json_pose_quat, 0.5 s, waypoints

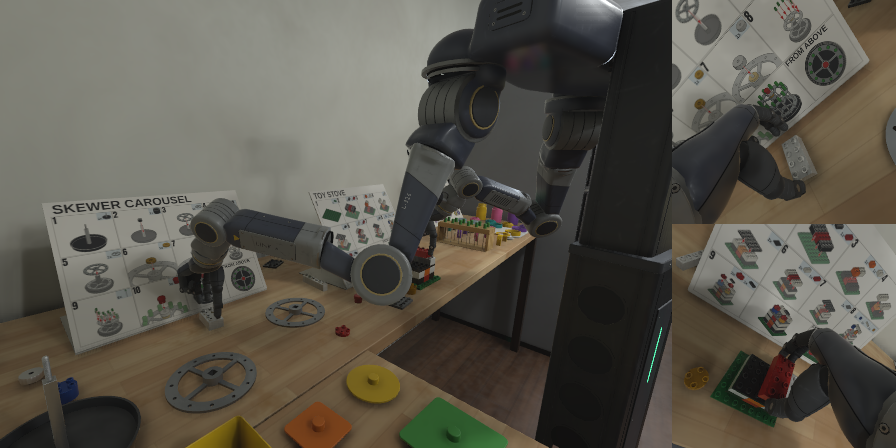R 361 -30 102, -1 0 -100, 97 24 -1, 58, tips 15 10 125, 24 83 125, 6 83 125, -10 43 56, -22 42 51. L 407 565 45, 0 0 -100, -99 -15 0, 74, tips 15 -2 124, 24 -91 126, 7 -91 125, -10 -40 66, -21 -40 59. Base. Camera -285 678 373, 83 -52 -21, -53 -85 2
{"right": {"position": [0.361, -0.030, 0.102], "rotation": [0.004, -0.615, -0.789, 0.001], "gripper": 0.058, "thumb": [0.015, 0.010, 0.125], "index": [0.024, 0.083, 0.125], "middle": [0.006, 0.083, 0.125], "ring": [-0.010, 0.043, 0.056], "little": [-0.022, 0.042, 0.051]}, "left": {"position": [0.407, 0.565, 0.045], "rotation": [0.000, -0.757, 0.654, 0.000], "gripper": 0.074, "thumb": [0.015, -0.002, 0.124], "index": [0.024, -0.091, 0.126], "middle": [0.007, -0.091, 0.125], "ring": [-0.010, -0.040, 0.066], "little": [-0.021, -0.040, 0.059]}, "base": [0.000, 0.000, 0.000]}

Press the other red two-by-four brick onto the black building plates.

{"right": {"position": [0.362, -0.030, 0.094], "rotation": [-0.005, -0.614, -0.789, -0.001], "gripper": 0.043, "thumb": [0.017, 0.044, 0.118], "index": [0.023, 0.066, 0.123], "middle": [0.006, 0.066, 0.121], "ring": [-0.010, 0.042, 0.056], "little": [-0.022, 0.041, 0.052]}, "left": {"gripper": 0.073, "index": [0.024, -0.090, 0.126]}}
